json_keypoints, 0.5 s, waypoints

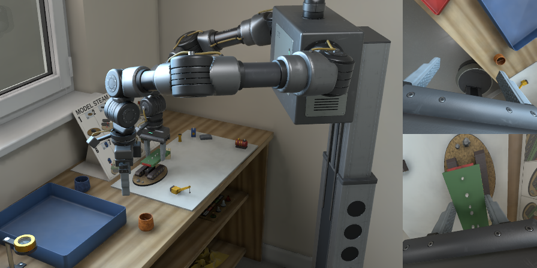R 528 -307 83, -1 1 -100, 85 -53 -1, 56. L 612 215 276, 0 0 -100, 0 -100 0, 110. Base. Camera 529 1555 1034, -9 -90 -42, -100 9 0
{"right": {"points": [528.9, -307.4, 202.7, 496.3, -286.6, 83.0, 560.2, -326.7, 82.4]}, "left": {"points": [611.8, 214.9, 395.6, 611.8, 149.9, 275.6, 611.8, 279.9, 275.6]}, "base": [0.0, 0.0, 0.000]}

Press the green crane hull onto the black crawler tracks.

{"right": {"points": [550.4, -287.1, 183.4, 522.8, -269.2, 63.5, 578.6, -303.7, 63.4]}, "left": {"points": [611.3, 214.7, 395.7, 611.3, 149.7, 275.7, 611.3, 279.7, 275.7]}, "base": [0.6, 0.0, 0.000]}
